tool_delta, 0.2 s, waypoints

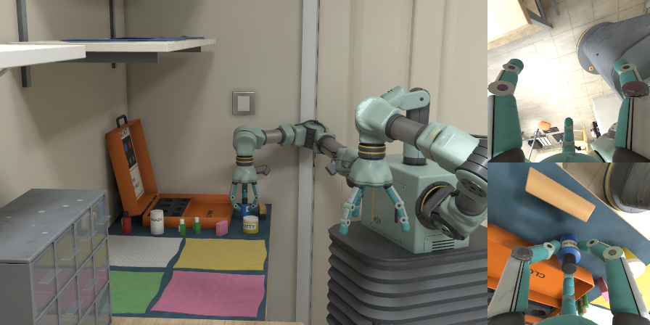R 5 592 2037, 0 100 0, -1 0 -100, 29, tips 0 -23 146, 20 12 146, -19 11 146. L 282 418 1317, -1 100 0, -17 0 99, 142, tips 0 82 147, 71 -41 147, -71 -41 147. Base. Camera 643, 0 21 98, 100 0 0

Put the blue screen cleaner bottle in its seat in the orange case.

R499500472500500500485t500514494i482490491m517491491 L500500500 B500500500
